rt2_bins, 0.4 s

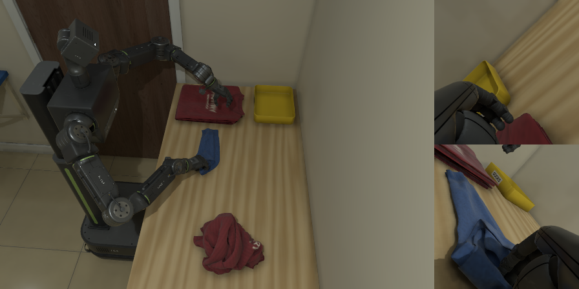R 496 -43 17, 22 21 -95, 68 66 31, 11, tips 13 24 104, 18 48 105, 3 48 106, -10 48 102, -23 51 92. L 575 263 133, 0 0 -100, -100 0 0, 37, tips 13 -15 104, 17 -64 105, 3 -64 105, -10 -64 103, -23 -67 91. Base. Camera 641 -969 1265, -5 65 -76, 100 8 1

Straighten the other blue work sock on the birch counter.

0 128 128 128 128 128 128 255 128 133 128 128 122 128 128 123 128 128 123 128 128 122 128 128 128 128 128 128 128 138 128 128 128 128 128 128 128 128 128 128 128 128 128 128 128 128 128 128
